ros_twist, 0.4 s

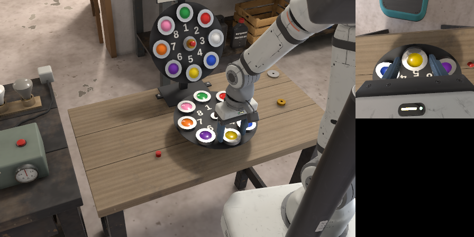R 345 137 92, 0 0 -100, -23 97 0, 66. Camera -356 446 847, 72 -15 -68, -18 -98 2

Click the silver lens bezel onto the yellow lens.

twist: {linear: {x: 0.000, y: 0.000, z: 0.024}, angular: {x: 0.00, y: 0.00, z: 0.00}}
gripper: {position: 0.065}
